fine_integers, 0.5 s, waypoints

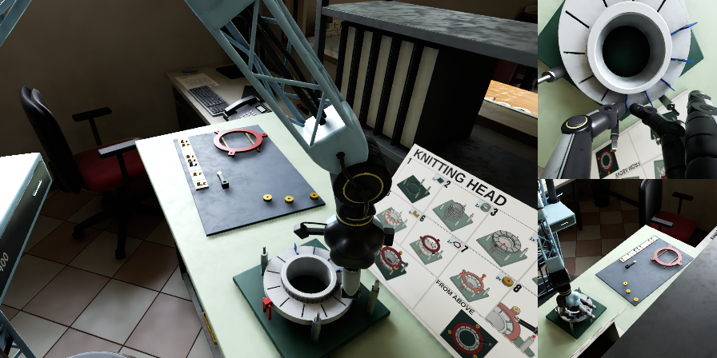R 753 -146 92, 14 5 -99, 48 87 11, 6, tips 0 -16 175, 30 106 172, 0 13 177, -30 96 177. Base. Camera 476 -516 632, 23 79 -57, 96 -28 0
75340,-14620,9159,7671,29134,1295,600,0,-1585,17495,3034,10593,17168,0,1345,17714,-3034,9580,17740,0,0,0

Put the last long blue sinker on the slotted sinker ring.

74749,-13231,12359,8428,28908,1245,692,0,-1643,17603,3034,11454,16528,0,1416,17700,-3034,11204,16728,0,1,1
